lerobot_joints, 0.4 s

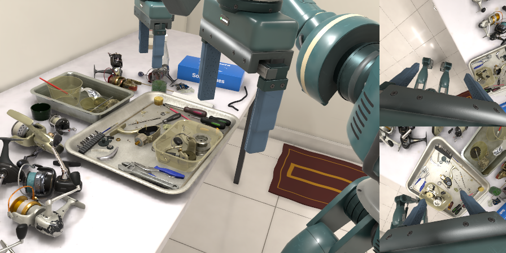R joints -4 114 13 102 115 -92 15, 372 -443 245, 0 0 -100, 2 -100 0, 82. L joints 128 8 -97 77 -53 97 -111, 416 -17 334, 0 0 -100, 0 -100 0, 110. Torso joints 288. Camera 620 299 530, -38 -77 -51, -92 39 10
{"right_j1.pos": -4.3, "right_j2.pos": 114.2, "right_j3.pos": 12.9, "right_j4.pos": 102.2, "right_j5.pos": 115.3, "right_j6.pos": -92.3, "right_j7.pos": 15.5, "right_grip.pos": 75, "left_j1.pos": 128.2, "left_j2.pos": 8.2, "left_j3.pos": -97.1, "left_j4.pos": 77.1, "left_j5.pos": -52.9, "left_j6.pos": 97.2, "left_j7.pos": -111.0, "left_grip.pos": 100, "t1.pos": 288.0}

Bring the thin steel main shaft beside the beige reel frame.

{"right_j1.pos": 14.4, "right_j2.pos": 102.1, "right_j3.pos": -10.6, "right_j4.pos": 105.0, "right_j5.pos": 102.3, "right_j6.pos": -90.9, "right_j7.pos": 7.0, "right_grip.pos": 22, "left_j1.pos": 128.1, "left_j2.pos": 8.3, "left_j3.pos": -97.1, "left_j4.pos": 77.3, "left_j5.pos": -52.9, "left_j6.pos": 97.2, "left_j7.pos": -111.0, "left_grip.pos": 100, "t1.pos": 288.2}
